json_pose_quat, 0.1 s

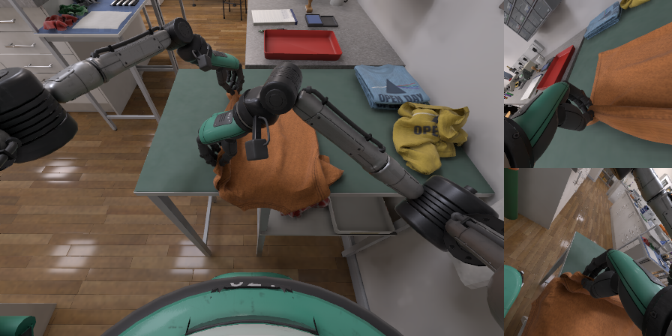R 371 71 969, 1 5 -100, 18 98 5, 0, tips 17 44 122, 21 60 125, 4 57 125, -13 54 122, -28 55 109. L 660 59 944, 5 -9 -99, -53 84 -10, 0, tips 16 -44 122, 22 -58 125, 5 -56 124, -13 -53 121, -28 -55 109. Base. Head 0 52. Camera 106 0 1339, 56 0 -83, 0 -100 0
{"right": {"position": [0.371, 0.071, 0.969], "rotation": [0.002, 0.089, 0.996, 0.024], "gripper": 0.000, "thumb": [0.017, 0.044, 0.122], "index": [0.021, 0.060, 0.125], "middle": [0.004, 0.057, 0.125], "ring": [-0.013, 0.054, 0.122], "little": [-0.028, 0.055, 0.109]}, "left": {"position": [0.660, 0.059, 0.944], "rotation": [0.013, -0.278, 0.959, -0.051], "gripper": 0.000, "thumb": [0.016, -0.044, 0.122], "index": [0.022, -0.058, 0.125], "middle": [0.005, -0.056, 0.124], "ring": [-0.013, -0.053, 0.121], "little": [-0.028, -0.055, 0.109]}, "base": [0.000, 0.000, 0.000], "head": [0.000, 0.908]}

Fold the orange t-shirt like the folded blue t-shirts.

{"right": {"position": [0.371, 0.052, 0.971], "rotation": [0.002, 0.083, 0.996, 0.027], "thumb": [0.018, 0.056, 0.117], "index": [0.020, 0.048, 0.121], "middle": [0.005, 0.053, 0.123], "ring": [-0.013, 0.053, 0.122], "little": [-0.027, 0.056, 0.109]}, "left": {"position": [0.661, 0.045, 0.945], "rotation": [0.015, -0.278, 0.959, -0.055], "thumb": [0.017, -0.054, 0.117], "index": [0.021, -0.049, 0.122], "middle": [0.005, -0.053, 0.123]}}
